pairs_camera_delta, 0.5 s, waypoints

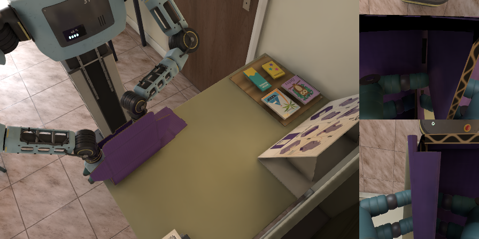R -278 194 1016, 5 55 84, 73 -59 34, 7, tips 19 -11 105, 19 11 103, -19 12 105, -19 -10 102. L -119 82 1088, 16 63 76, 73 -60 34, 0, tips 19 18 108, 19 4 100, -19 -7 108, -19 7 107. Base. Camera 938, -5 -55 -83

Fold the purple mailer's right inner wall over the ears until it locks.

R: position x=+0 y=+1 z=+0 rotation rx=+0.1 ry=-0.1 rz=-0.2 grip=-7 thumb thumb_x=+0 thumb_y=+12 thumb_z=-7 index index_x=+0 index_y=-7 index_z=-3 middle middle_x=+0 middle_y=-6 middle_z=-4 ring ring_x=+0 ring_y=+13 ring_z=-6 | L: position x=+0 y=+4 z=+6 rotation rx=-0.3 ry=-0.2 rz=+0.1 grip=+1 thumb thumb_x=+0 thumb_y=-2 thumb_z=+1 index index_x=+0 index_y=+4 index_z=-3 middle middle_x=+0 middle_y=+8 middle_z=-5 ring ring_x=+0 ring_y=-7 ring_z=-4 | base forward=+0 left=+0 turn_left=+0.0
